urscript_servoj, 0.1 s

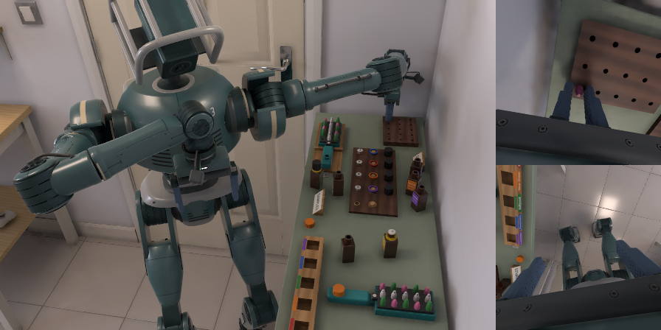R joints 108 12 -78 112 -68 97 -76, 288 20 242, 0 0 -100, 0 -100 0, 110. L joints 147 83 57 67 74 70 96, -185 700 31, -1 0 -100, 91 -42 -1, 19. Torso joints 372. Base. Camera 1098 -28 952, -78 14 -61, 23 97 -7
servoj([1.8782, 0.2039, -1.3582, 1.9629, -1.1845, 1.6987, -1.3252]) # right
rq_move(0) # right
servoj([2.5740, 1.4435, 0.9862, 1.1772, 1.2989, 1.2249, 1.6719]) # left
rq_move(211) # left
set_torso([0.372])
set_base([0.000, 0.000, 0.0000])

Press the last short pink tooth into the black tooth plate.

servoj([2.5748, 1.4413, 0.9891, 1.1779, 1.2955, 1.2225, 1.6739]) # left
rq_move(241) # left
set_base([0.000, 0.000, -0.0002])
